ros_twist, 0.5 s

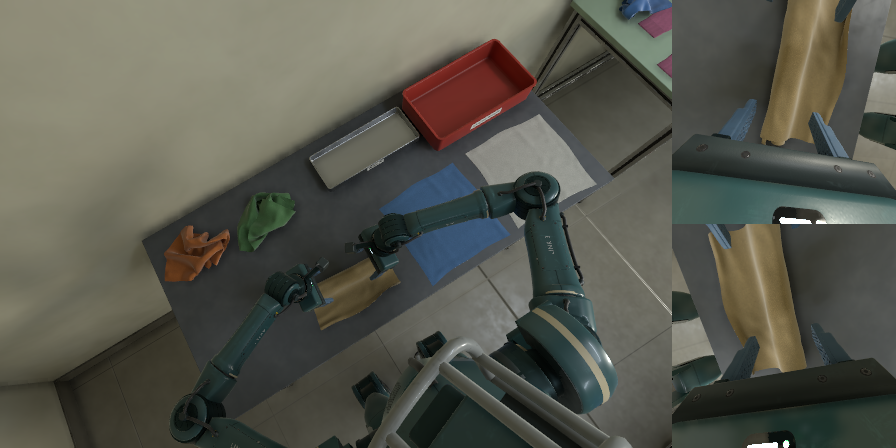R 415 -54 71, 2 34 -94, 100 -7 0, 74. L 424 84 70, -3 -34 -94, -100 8 0, 74. Base. Camera 220 53 1133, 30 -8 -95, -51 -85 -9

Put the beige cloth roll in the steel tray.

right_twist: {linear: {x: -0.001, y: 0.001, z: -0.062}, angular: {x: 0.00, y: 0.00, z: 0.00}}
right_gripper: {position: 0.071}
left_twist: {linear: {x: 0.000, y: 0.001, z: -0.063}, angular: {x: 0.00, y: 0.00, z: 0.00}}
left_gripper: {position: 0.071}
cmd_vel: {linear: {x: 0.000, y: 0.000}, angular: {z: 0.000}}
